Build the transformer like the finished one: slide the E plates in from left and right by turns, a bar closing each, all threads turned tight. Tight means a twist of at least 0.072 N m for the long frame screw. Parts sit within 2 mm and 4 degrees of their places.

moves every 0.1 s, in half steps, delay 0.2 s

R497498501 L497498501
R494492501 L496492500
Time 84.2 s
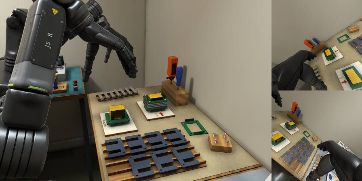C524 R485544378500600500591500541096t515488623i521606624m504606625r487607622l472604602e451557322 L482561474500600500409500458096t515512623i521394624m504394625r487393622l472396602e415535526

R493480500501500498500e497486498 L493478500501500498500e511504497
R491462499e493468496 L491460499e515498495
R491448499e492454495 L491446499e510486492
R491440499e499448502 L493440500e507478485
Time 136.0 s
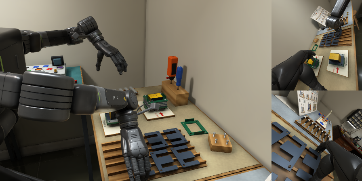C524 R506623375503600492532492406092t516475617i521581626m504582626r487617616l471614595e458543344 L471576474508600499414507550096t515521619i522387620m504401625r487386618l472389598e409551553

R498474499
R495468508500492500500e498476499
R493460519500484500500
R489448533500472500500
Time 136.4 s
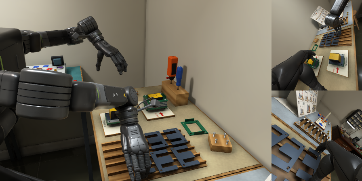C524 R506619375503600492532492406092t516475617i521581626m504581626r487617616l471614595e458541343 L471576474508600499414507550096t515521619i522387620m504401625r487386618l472389598e409551553

R487440544500464500500
R484436551500460500500
R483440553500460500500
R483450553500458500500e495466504
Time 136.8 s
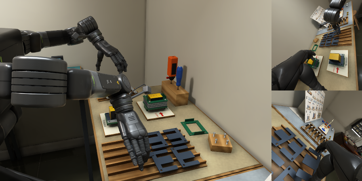C524 R504610382504600492550491414092t516475617i521581626m504581626r487617616l471614595e457535342 L471576474508600499414507550096t515521619i522387620m504401625r487386618l472389598e409551553

R484464551502458501500e497468505
R483480550502458501500e498480503
R483486550502458501500
R483496550500460500500
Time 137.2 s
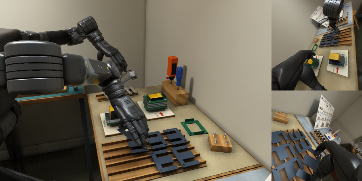C524 R501601392505600494572492431092t516475617i521581626m504581626r487617616l471614595e456528343 L471576474508600499414507550096t515521619i522387620m504401625r487386618l472389598e410552553

R485498550501460498500
R484498551501458498500
R483498550502458501500
R483496550502458501500e500492504
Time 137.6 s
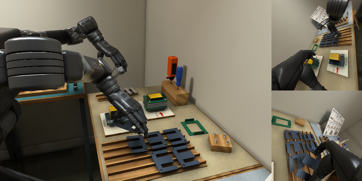C524 R499601402507600496588491454092t516475617i521581626m504581626r487617616l471614595e456527344 L471576474508600499414507550096t515521619i522387620m504401625r487386618l472389598e409551553

R484498551502458501500e501490510
R484498551501458498500e502496508
R483502550500460500500e505506508
R483508550500460500500e506508506
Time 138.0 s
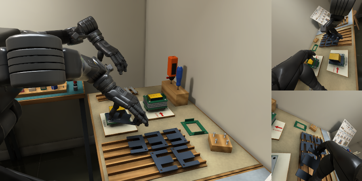C524 R496601413508600498598492481092t516475617i521581626m504581626r487617616l471614595e456526345 L471576474508600499414507550096t515521619i522387620m504401625r487386618l472389598e409551553

R484510551502458501500e505506510
R484512551503458499500e504506509
R485512547503460499500
R487512539500466500500
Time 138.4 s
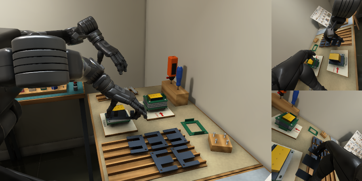C524 R493603423508600500599492509092t516475617i521581626m504581626r487617616l471614595e457527347 L471576474508600499414507550096t515521619i522387620m504401625r487386618l472389598e409551553

R490510531500474500500
R493506519500484500500
R495500508
hold
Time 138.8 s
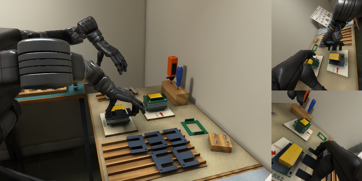C524 R491605431508600502595492530092t516475617i521581626m504581626r487617616l471614595e458529349 L471576474508600499414507550096t515521619i522387620m504401625r487386618l472389598e409551553

hold
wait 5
R499518497502500501500
R500536500503500502500
R499546502502502504500e508528510
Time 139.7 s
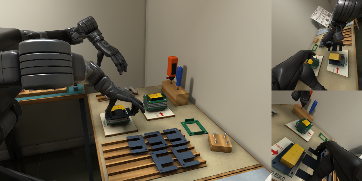C524 R490605432508600502595492532092t516475617i521581626m504581626r487617616l471614595e459529349 L471576474508600499414507550096t515521619i522387620m504401625r487386618l472389598e409551553

R497534508
R495518511502502501500
R493506515
R492506521
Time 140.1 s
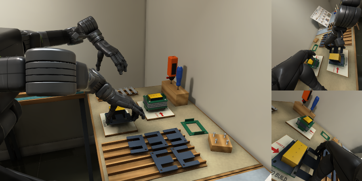C524 R491613433506600503595493531092t516475617i521581626m504581626r487617616l471614595e460534351 L471576474508600499414507550096t515521619i522387620m504401625r487386618l472389598e409551553

R490512524
R490514524
R490512520
R493508512
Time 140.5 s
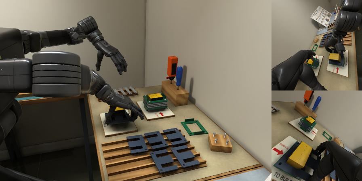C524 R489615437506600504595493530092t516475617i521581626m504581626r487617616l471614595e461536354 L471576474508600499414507550096t515521619i522387620m504401625r487386618l472389598e409551553

hold
hold
hold
hold
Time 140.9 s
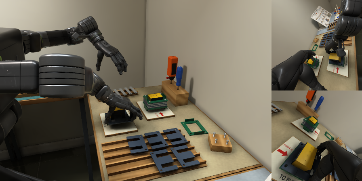C524 R488618440506600504595493530091t516475617i521581626m504581626r487617616l471614595e462538358 L471576474508600499414507550096t515521619i522387620m504401625r487386618l472389598e409551553

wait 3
Rt500501500i500512500m500513501
Ri500514499m500514501
Ri499514499m500514500
R499498497i500508499m500511499
Ri500501500m500504499
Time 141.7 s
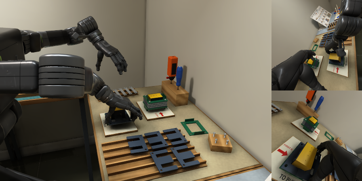C524 R488618439506600504595493530096t515475617i521590626m504591627r487617616l471614595e462538357 L471576474508600499414507550096t515521619i522387620m504401625r487386618l472389598e409551553

Ri501497501m500500499
Ri500496501m500498500
Rm500498500
Rt500499500i500499500
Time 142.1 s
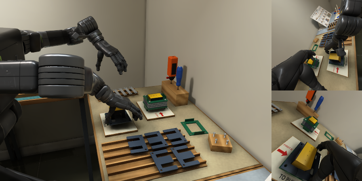C524 R488618439506600504595493530096t515476617i521595625m504599626r487617616l471614595e462538357 L471576474508600499414507550096t515521619i522387620m504401625r487386618l472389598e409551553

hold
hold
hold
R500496477498500503500
R501492453496500507500e491480466
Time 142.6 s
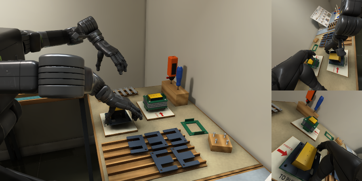C524 R488618439506600504595493530096t515475617i521593626m504597626r487617616l471614595e462538357 L471576474508600499414507550096t515521619i522387620m504401625r487386618l472389598e409551553

R492492441495502508500m500501500e488476459
R477492443495502508500
R454496457
R439498469
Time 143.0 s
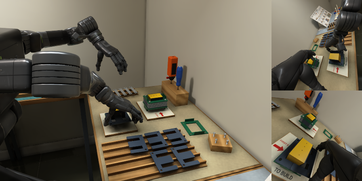C524 R488617432502600502595497530096t515475617i521593626m504597626r487617616l471614595e460535352 L471576474508600499414507550096t515521619i522387620m504401625r487386618l472389598e409551553

R442500487
R457498501
R471500517e507498523
R483498527
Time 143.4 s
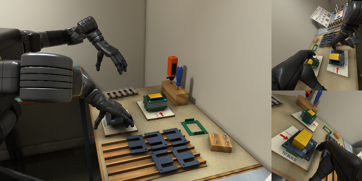C524 R478617426500600500596500530096t515475617i521593626m504598626r487617616l471614595e459535346 L471576474508600499414507550096t515521619i522387620m504401625r487386618l472389598e409551553

R488498530
R489498529i500500499
R491498518
R497498505
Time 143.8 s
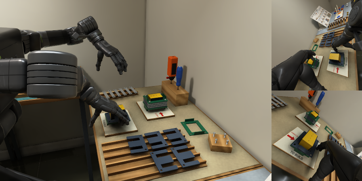C524 R474617430500600500596500530096t515475617i521593626m504598626r487617616l471614595e460535351 L471576474508600499414507550096t515521619i522387620m504401625r487386618l472389598e409551553

R500496493i500501500
R502494489i500500501
R502494489
Rm500501499
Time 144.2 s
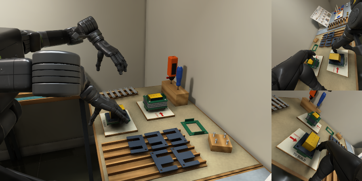C524 R474617433500600500596500530096t515475617i521593625m504598626r487617616l471614595e461535353 L471576474508600499414507550096t515521619i522387620m504401625r487386618l472389598e409551553

hold
hold
R499490497 L493490512500508500500t500497501i500501501m500486497r500501501l500501501
R499482494 L487482528500516500500t500499500i499500500m500485496r500499500l500499500
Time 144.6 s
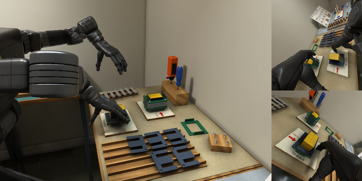C524 R474616431500600500595500530096t515475617i521593626m504598625r487617616l471614595e460535352 L471576474508600499414507550096t515521619i522387620m504401625r487386618l472389598e409551553

R505470489500506500500 L481476545500526500500r500500499
R509464482500514500500e493474489 L475476555499534502500r500500499
R518458471500524500500e491470485 L473480561499538502500i500499500
R520456468500526500500e490474486 L473488561499538502500
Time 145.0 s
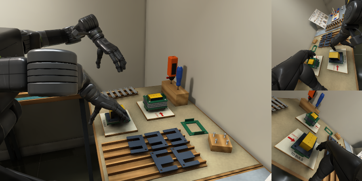C524 R474614431500600500596500529096t515475617i521593626m504599625r487617616l471614595e460533351 L469574479507600498419507558096t516519619i521388620m504387622r487386618l472390598e404550556

R516468475500520500500e492480490 L473496561500538500500
Re497490498 L473508561500538500500
L476534558500536500500
L479560553500532500500
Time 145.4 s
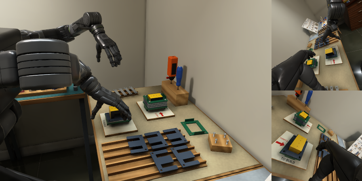C524 R478606426500600500599500514096t515475617i521593626m504599625r487617616l471614595e458528348 L464571491506600495436507577096t515520619i521386620m504386621r487386617l472390598e393550561

R498498499 L483586539500526500500
L487598528500518500500
L490606520502514501500
L491608518502512501500
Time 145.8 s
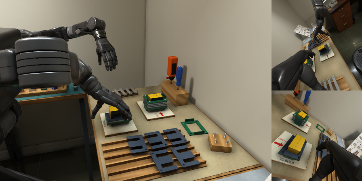C524 R478606425500600500599500513096t515475617i521593626m504599625r487617616l471614595e458528348 L460582501504600494454508589096t515520619i521387620m504386621r487386617l472390598e384553563

L492606516500512500500
L492602516501512498500
L491588514501510498500
L493570512500508500500e501512498
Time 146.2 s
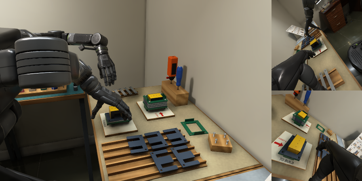C524 R478606425500600500599500513096t515475617i521593626m504599625r487617616l471614595e458528348 L459603506503600493462507592096t515520619i521387620m504386621r487386617l472390598e381557563

L495540504500504500500
hold
hold
L498496499
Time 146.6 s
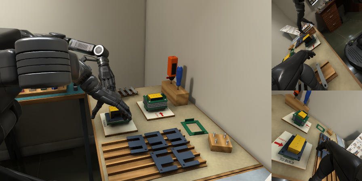C524 R478606425500600500599500513096t515475617i521593626m504599625r487617616l471614595e458528348 L458618508503600493468508594096t515520619i521387620m504386621r487386617l472390598e381560563

hold
Lm500513504
hold
Lm500512503
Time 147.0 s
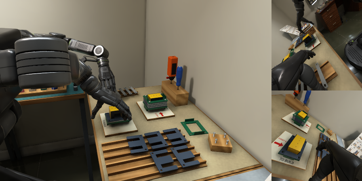C524 R478606425500600500599500513096t515475617i521593626m504599625r487617616l471614595e458528348 L458618508503600493468507594096t515520619i521387620m504387621r487386617l472390598e380560563

hold
hold
hold
hold
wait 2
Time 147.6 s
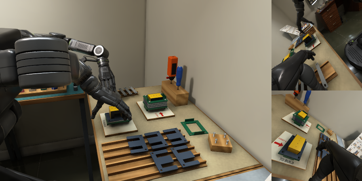C524 R478606425500600500599500513096t515475617i521593626m504599625r487617616l471614595e458528348 L458618508503600493468507594096t515520619i521387620m504401625r487386617l472390598e380560563

hold
hold
hold
L498496496
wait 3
L499510497
L499522497
L499528497
L501522498
L498512499
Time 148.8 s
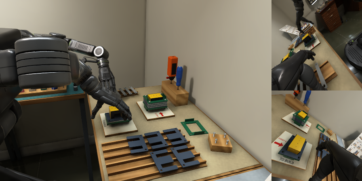C524 R478606425500600500599500513096t515475617i521593626m504599625r487617616l471614595e458528348 L458620508503600493468507594096t515520619i521387620m504401625r487386617l472390598e381561562

L497504498
hold
hold
hold
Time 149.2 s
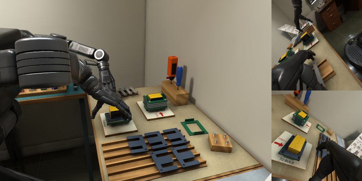C524 R478606425500600500599500513096t515475617i521593626m504599625r487617616l471614595e458528348 L458623508503600493468507594096t515520619i521387620m504401625r487386617l472390598e381562562

Lm499507500
hold
Lm500507500
Lm500507500
Lm500507500
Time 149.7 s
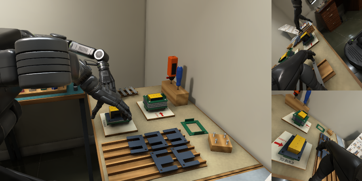C524 R478606425500600500599500513096t515475617i521593626m504599625r487617616l471614595e458528348 L458624508503600493468507594096t515520619i521387620m504407625r487386617l472390598e381562562

Lm500506500
Lm500506500
Lm500507499
Lt499498501
Lm501505499
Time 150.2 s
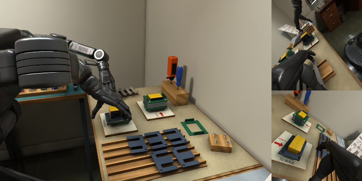C524 R478606425500600500599500513096t515475617i521593626m504599625r487617616l471614595e458528348 L458623508503600493468507594096t516521618i521387620m504413625r487386617l472390598e381562562

hold
hold
R508490491501508498500 L499490497
R517482480499516497500 L500480496
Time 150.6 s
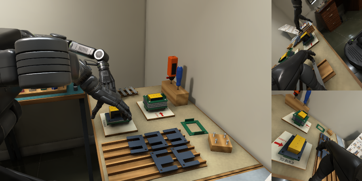C524 R478606425500600500599500513096t515475617i521593626m504599625r487617616l471614595e458528348 L458623508503600493468507594096t515521619i521387620m504414625r487386617l472390598e381562562

R532472468499528497500 L504466490500494500500
R539466461499534497500 L507456481500486500500
R543462458499538497500 L513440468500474500500
R543462458499536497500 L517428454500466500500
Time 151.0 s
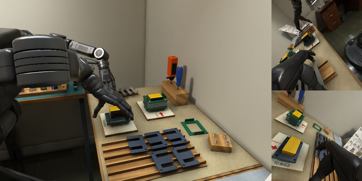C524 R481603422501600500600499503096t515475617i521593626m504599625r487617616l471614595e457527347 L458620507503600493467507594096t515521619i521387620m504414625r487386617l472390598e381561562

R543462458499538497500 L521426447500460500500
R544462457499538497500e494482499 L523432444500458500500
R543462458499538497500e493476503 L523448444500458500500
R542462460499536497500e495482504 L522462443500458500500
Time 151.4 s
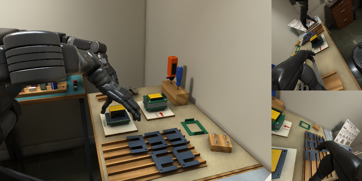C524 R490596414502600499598498478096t515475617i521593626m504599625r487617616l471614595e456524345 L461608500504600494448507585096t515521619i521387620m504414625r487386617l472390598e382559562

R538466462498534499500e497490501 L522482443500456500500
R533470466498530499500e499494502 L522490446500456500500
R520482479e499494502 L522496446500456500500
R505492492501506498500 L521498444500458500500
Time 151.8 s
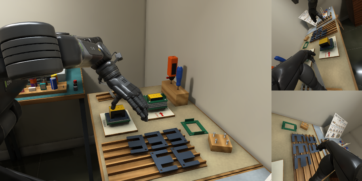C524 R499589407503600498589496455096t515475617i521593626m504599625r487617616l471614595e455521345 L466601489506600496426507567096t515521619i521387620m504414625r487386617l472390598e389559561

R499496497 L522496443498458499500
L523496444498456499500
L522498446498456499500
L522502446500456500500
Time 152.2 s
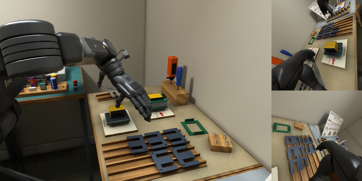C524 R501587404503600498585496448096t515475617i521593626m504599625r487617616l471614595e455520345 L471601479507600498410507543096t515521619i521387620m504414625r487386617l472390598e402564555

L522506446500458500500e578520436
L522510446500458500500
L524514447501458498500
L523516448500458500500
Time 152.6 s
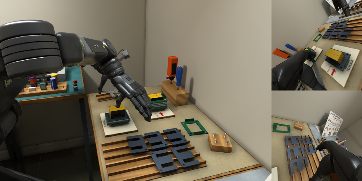C524 R501587404504600498585496448096t515475617i521593626m504599625r487617616l471614595e455520345 L476601468507600499401507514096t515521619i521387620m504414625r487386617l472390598e417569544

L519514455502464501500
L512510465502472501500
L507506478501484498500
hold
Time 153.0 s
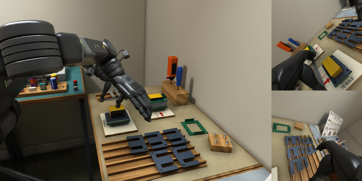C524 R501587404504600498585496448096t515475617i521593626m504599625r487617616l471614595e455520345 L481604459507600501401507487096t515521619i521387620m504414625r487386617l472390598e429573529

L498500499500498500500
hold
hold
hold
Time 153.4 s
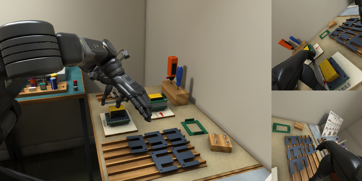C524 R501587404504600498585496448096t515475617i521593626m504599625r487617616l471614595e455520345 L482605456507600502402508480096t515521619i521387620m504414625r487386617l472390598e432575524

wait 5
R498498503 L499498502
hold
hold
hold
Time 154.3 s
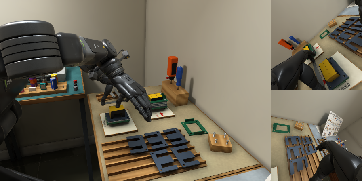C524 R501587404504600498585496448096t515475617i521593626m504599625r487617616l471614595e455520345 L482605456507600502402507479096t515521619i521387620m504414625r487386617l472390598e432575524

L497524501504500500500
L497550501508500503500
L497562498508500503500
L498552496506500501500e498516492
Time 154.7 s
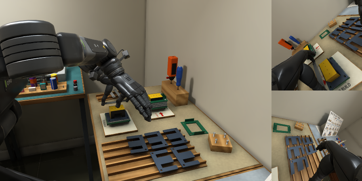C524 R501587404504600498585496448096t515475617i521593626m504599625r487617616l471614595e455520345 L482607456507600503402508479096t515521619i521387620m504414625r487386617l472390598e432575524

L499530494
L500510496
hold
hold
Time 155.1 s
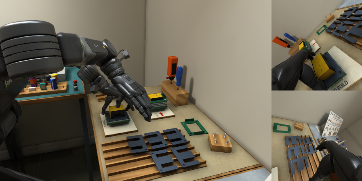C524 R501587404504600498585496448096t515475617i521593626m504599625r487617616l471614595e455520345 L482617456505600508402507480096t515521619i521387620m504414625r487386617l472390598e431579523

hold
Lt500499500m500493500l500499500
Lt500499500
Lt500501500m501493500
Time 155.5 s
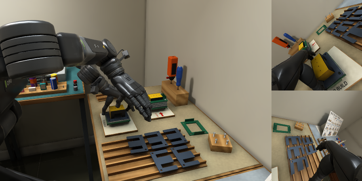C524 R501587404504600498585496448096t515475617i521593626m504599625r487617616l471614595e455520345 L482618455505600508402507480096t515521619i521387620m504414625r487386617l472390598e431579522

Lt500501500m500493500
Lm500494500
Lt500499500
hold
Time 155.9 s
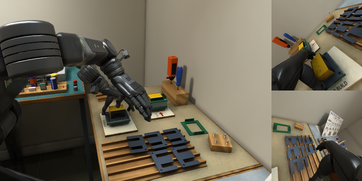C524 R501587404504600498585496448096t515475617i521593626m504599625r487617616l471614595e455520345 L482617455505600507402507480096t515522619i521387620m505405625r487386617l472389598e431579522

hold
Lm499500500
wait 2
R497474501 L497490501i500499499m500483495r500498500l500498499
R497448501 L496482500t500502499i500498498m500482494r500497498l500497498
R498416499 L496470495500504500500
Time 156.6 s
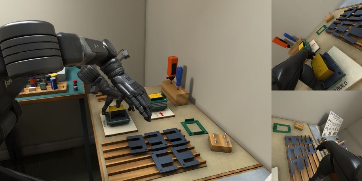C524 R501587404504600498585496448096t515475617i521593626m504599625r487617616l471614595e455520345 L482617455505600507402507480096t515521618i521387620m504401625r487386617l472389598e431579522

R497402498e479454499 L499464487500510500500i500498499
R498398499 L506462475498522499500r500499500
R497412501 L515464465498532499500
R497446501 L518466460498538499500
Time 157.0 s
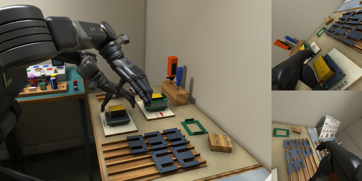C524 R501571404504600498585496448096t515475617i521593626m504599625r487617616l471614595e452515344 L482612454506600507401507484096t515523618i521384618m504384619r487383615l472387596e432577522

L520466456498538499500
L521470454498540499500
L521476454498540499500e513478491
L521484454497540501500e510482492
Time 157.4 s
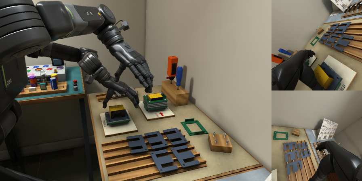C524 R501562404504600498585496448096t515475617i521593626m504599625r487617616l471614595e450510344 L486606445508600505401507509096t516523618i521384618m504384619r487383616l472387596e435573521

L520492456497540501500e509488489
L520496456496540500500e509494486
L520498456497540498500
L520496456498540499500
